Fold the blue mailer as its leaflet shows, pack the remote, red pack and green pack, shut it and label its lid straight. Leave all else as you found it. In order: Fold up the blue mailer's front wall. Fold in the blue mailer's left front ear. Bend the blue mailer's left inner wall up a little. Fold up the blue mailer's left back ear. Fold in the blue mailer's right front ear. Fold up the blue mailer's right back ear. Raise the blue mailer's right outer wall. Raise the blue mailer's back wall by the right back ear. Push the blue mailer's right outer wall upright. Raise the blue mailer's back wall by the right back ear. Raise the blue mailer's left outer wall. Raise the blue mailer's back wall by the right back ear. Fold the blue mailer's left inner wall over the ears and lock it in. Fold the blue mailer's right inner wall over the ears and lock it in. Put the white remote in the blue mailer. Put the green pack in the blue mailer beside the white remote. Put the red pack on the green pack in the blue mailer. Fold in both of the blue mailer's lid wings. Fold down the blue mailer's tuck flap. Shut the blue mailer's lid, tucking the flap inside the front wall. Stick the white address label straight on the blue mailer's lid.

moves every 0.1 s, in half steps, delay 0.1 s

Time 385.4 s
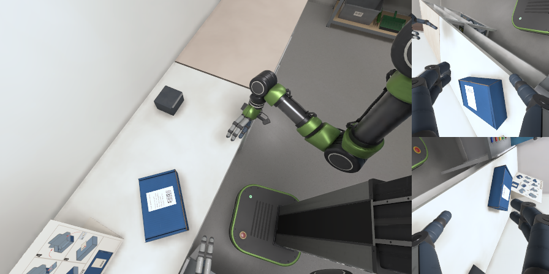C566 R528684337449559438454420462099t500442646i512557647m488557647e608645303 L496684231514566574490576435099t500558646i512443647m488442647e574646213

hold
hold
R501500498 L504500497
hold
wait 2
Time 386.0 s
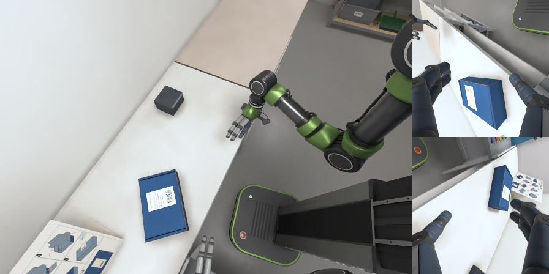C566 R528684337449559438454420461099t500442646i512557647m488557647e608645303 L496684231514565574490576435099t500558646i512443647m488442647e574646213

hold
hold
hold
hold
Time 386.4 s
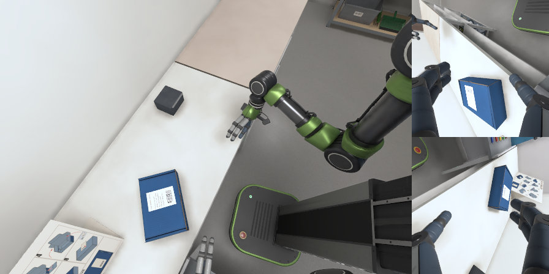C566 R528684337449559438454420461099t500442646i512557647m488557647e608645303 L496684231514566574490576435099t500558646i512443647m488442647e574646213

hold
hold
hold
hold
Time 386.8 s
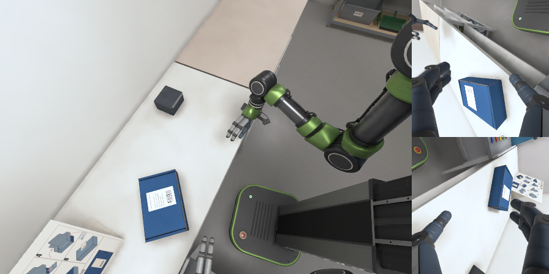C566 R528684337449559438454420461099t500442646i512557647m488557647e608645303 L496684231514566574490576435099t500558646i512443647m488442647e574646213

done
